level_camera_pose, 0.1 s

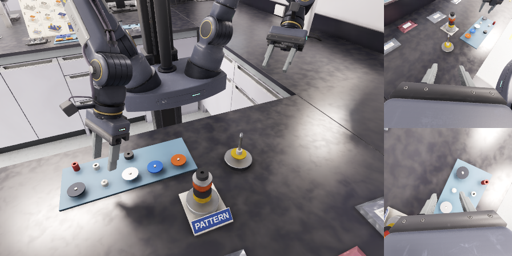R -231 416 401, -24 93 -28, -77 0 64, 56. L 253 309 687, -41 67 -62, -83 0 56, 53. Base. Camera 528, -2 63 78, 100 3 0
R442604350476593472423500564056 L563577422459567438417500556053 B500500500

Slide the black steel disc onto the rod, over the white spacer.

R430610347476593472424500565056 L563577422459567438417500555053
